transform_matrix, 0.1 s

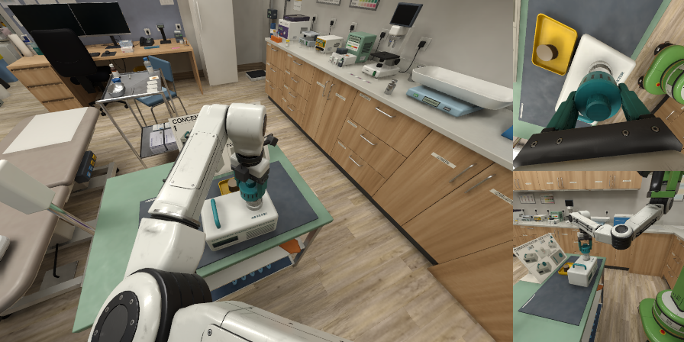R 797 24 229, 0 1 -100, -88 -48 0, 69. Camera 512 157 654, 59 -32 -74, -47 -88 0
matrix: 0.476 -0.880 -0.001 0.797 -0.880 -0.476 0.007 0.024 -0.007 -0.003 -1.000 0.229; gripper: 0.069

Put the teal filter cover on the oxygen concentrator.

matrix: 0.496 -0.868 -0.004 0.798 -0.868 -0.496 0.007 0.014 -0.008 0.000 -1.000 0.212; gripper: 0.059
